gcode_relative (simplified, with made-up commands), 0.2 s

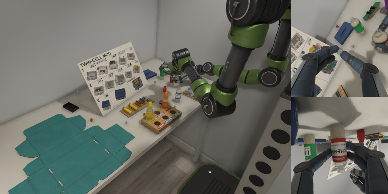R 552 -118 877, 59 69 -42, -76 65 1, 25, tips 0 -22 145, 12 20 146, -12 19 147. L 567 -31 961, 85 -18 -49, -51 -47 -72, 7, tips 0 11 145, 12 -10 147, -12 -16 146. Base. Camera -121 891 1545, 55 -61 -57, -73 -69 3

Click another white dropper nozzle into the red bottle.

T1 G91 G1 X0.0 Y0.0 Z0.0 A0.0 B0.0 C0.0 S10.2
T2 G91 G1 X-1.5 Y-11.7 Z-0.2 A-6.1 B11.6 C13.3 S0.0
